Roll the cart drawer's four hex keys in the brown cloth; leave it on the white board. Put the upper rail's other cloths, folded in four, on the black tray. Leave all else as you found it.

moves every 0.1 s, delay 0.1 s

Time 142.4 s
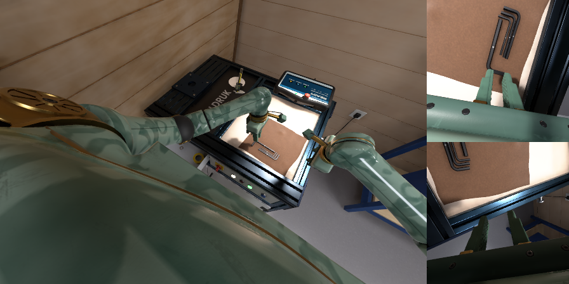C560 R597626307524591534553458574033e613577222 L550639335520597486443500418017e471594316 E534560

L452498496500487503500
L453498497501487503496
L452499497501487503500
L451499496500487503500
L451498497500487503500
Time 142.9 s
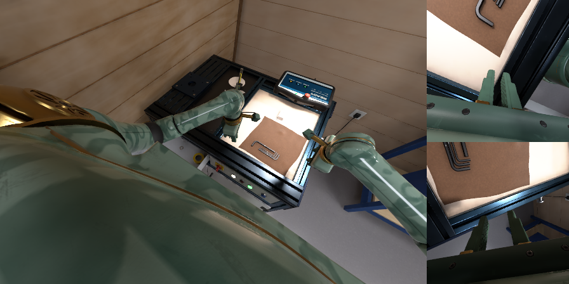C559 R597626307524591534553458574033e613577222 L524638334518598493466500406013e446598314 E534560

L452498497501487503497e457495492
L452498497501487503500e458493489
L452499496500487503500
L454501492500488503500
L456504488499489504500
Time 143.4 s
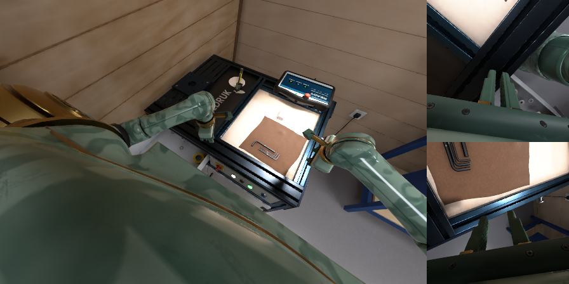C559 R597626307524591534553458574033e613576222 L498637332515599499490500400009e422594309 E534560

L457506486499489504500e463484483
L457506486499489503503e463482480
L457505486499489503503e464479480
L457505486500489503494e466476480
L457506486500489503500e468474479
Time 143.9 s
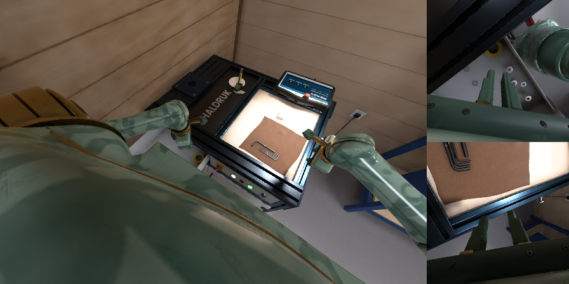C559 R597626307524591534553458574033e613577222 L474640325510600500512499401012e400585299 E534560

L458506486499489503500e471474478
L458505486499489503500e475475475
L457505486499489503495e478477471
L457506486499489503500e481480466
L457506486499489503500e486483463
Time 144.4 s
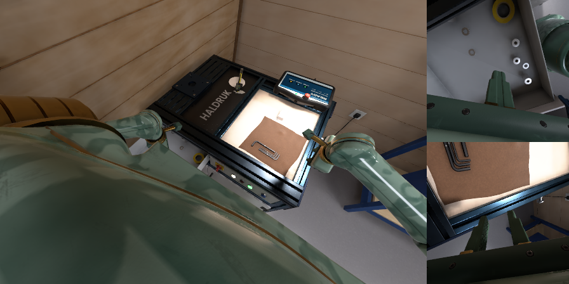C559 R597626307524591534553458574033e613577222 L450643318505600501533499406000e385570285 E534560

L458506486500489503500e492491454
L458506484500489503500e502503441
L461507477499489503500e513512429
L465508470499488502500e523513426
L467509467500488501500e532512428
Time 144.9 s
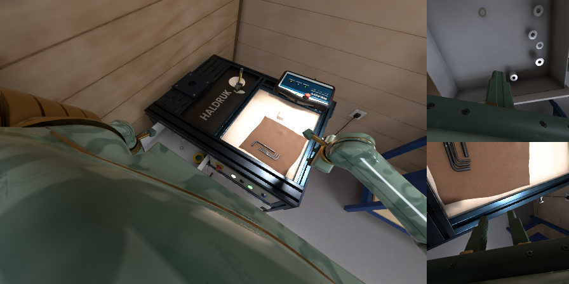C560 R597626307524591534553458574033e614576222 L427646309501600500553500415000e383568256 E534560

L468509467500489500500e539511434
L469510467500489500500e543511444
L469510467500489501500e546511453
L469510467500489501500e548513462
L472510469500489500500e545515473
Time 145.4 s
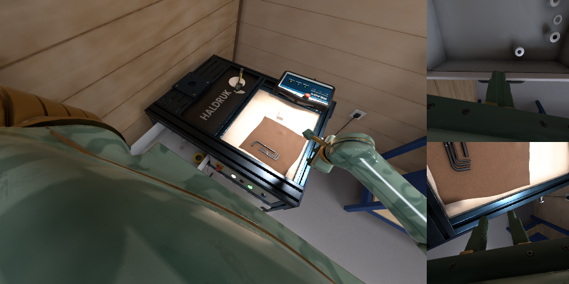C559 R597626307524591534553458574033e613577222 L408651292500600500570500428000e403573223 E534560

L484515479499492500500e536519488
L496521491499495500500e523518499
L500523497500496500500e514514504
L500522498500496500500e510512504
L500521498500496500500
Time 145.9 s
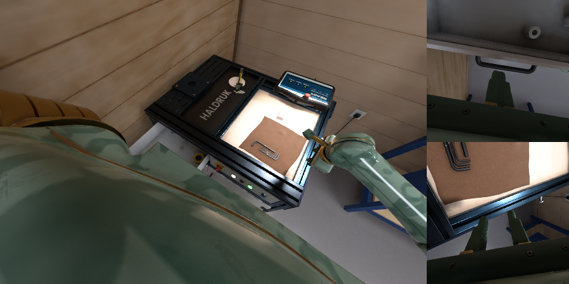C559 R597626307524591534553458574033e613577222 L400660282500600500579500439000e419580217 E534560

L500520498500497500500
L500512498500498500500
hold
hold
hold
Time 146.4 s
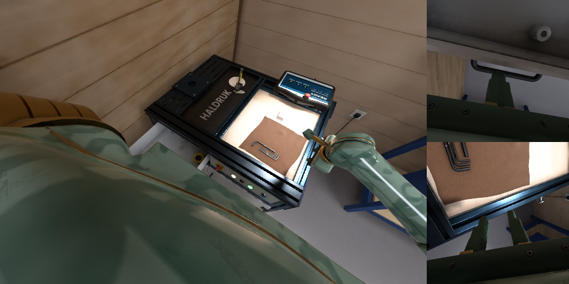C559 R597626307524591534553458574033e614577222 L400668282500600500582500443000e421584219 E534560

L502500504
L505500507
L506500508
L505500508
L505500509
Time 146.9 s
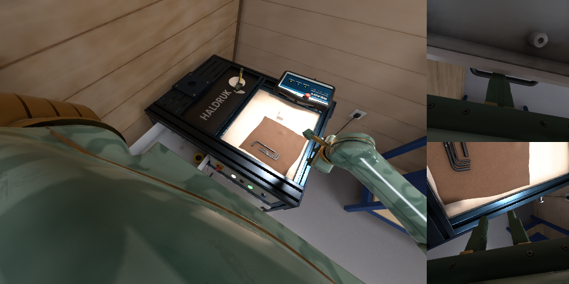C559 R597626307524591534553458574033e613577222 L402668284500600500582500443000e421585220 E534560

L506499509
L511499515502500499500
L515500521504500498500e505510509
L518500525504500497500e505511510
L517500524504500497500e504510511
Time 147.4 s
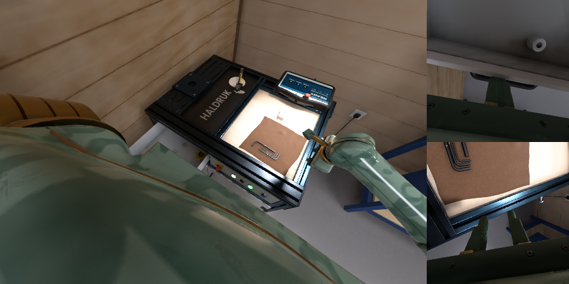C559 R597626307525591534553458574033e614577222 L407668292502600503582500443000e422589223 E534560

L517499524504500497500e503510510
L517499523504500497500e503510511
L517499524505500497500e503510511
L517499524505500497500e504509511
L517499524504500497500e504509512
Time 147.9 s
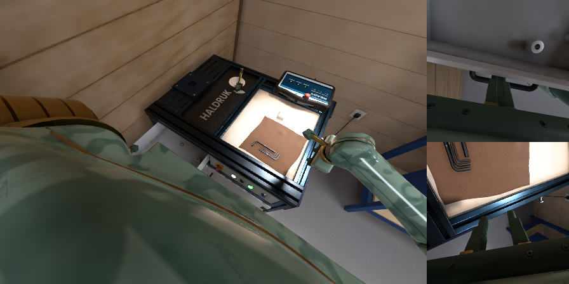C559 R597626307524591534553458574033e614576222 L415668304506599510582500443000e424594229 E534560

L517499524504500497500e504509513
L518499525505500497500e505510513
L518499526505500496500e505510514
L519499526505500496500
L519499526505500497500
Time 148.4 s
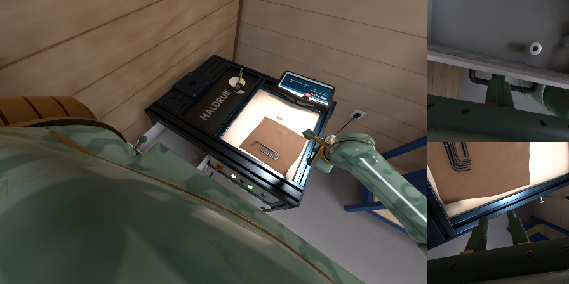C559 R597626307524591534553458574033e614577222 L424668317512598517582500443000e426599236 E534560

L518499525504500497500
L518499526504500497500
L519499526505500497500
L518499526505500497500e510508515
L518499525505500497500e510508516
